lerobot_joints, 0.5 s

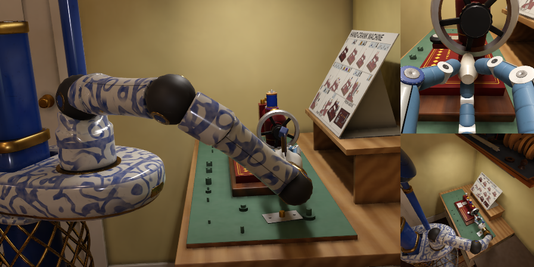R joints 26 82 44 82 34 74 -16, 475 251 124, -39 92 -1, 80 33 -50, 19, tips 0 -17 146, 16 9 146, -14 8 146. Torso joints 518. Base. Camera 797 -922 482, -41 88 -23, 91 40 -7
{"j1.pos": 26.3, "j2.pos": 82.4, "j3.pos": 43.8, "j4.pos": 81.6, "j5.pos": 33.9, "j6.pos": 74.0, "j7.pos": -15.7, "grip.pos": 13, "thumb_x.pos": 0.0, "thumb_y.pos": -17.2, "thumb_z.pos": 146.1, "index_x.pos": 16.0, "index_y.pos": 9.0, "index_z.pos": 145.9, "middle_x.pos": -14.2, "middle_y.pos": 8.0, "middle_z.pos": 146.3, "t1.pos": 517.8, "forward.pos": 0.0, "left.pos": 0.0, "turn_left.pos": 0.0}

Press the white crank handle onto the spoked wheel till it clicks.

{"j1.pos": 25.8, "j2.pos": 82.3, "j3.pos": 44.2, "j4.pos": 82.5, "j5.pos": 34.4, "j6.pos": 72.7, "j7.pos": -16.1, "grip.pos": 2, "thumb_x.pos": 0.0, "thumb_y.pos": -5.5, "thumb_z.pos": 140.2, "index_x.pos": 1.3, "index_y.pos": -0.2, "index_z.pos": 137.9, "middle_x.pos": 0.9, "middle_y.pos": -0.4, "middle_z.pos": 137.6, "t1.pos": 517.8, "forward.pos": 0.0, "left.pos": 0.0, "turn_left.pos": 0.0}
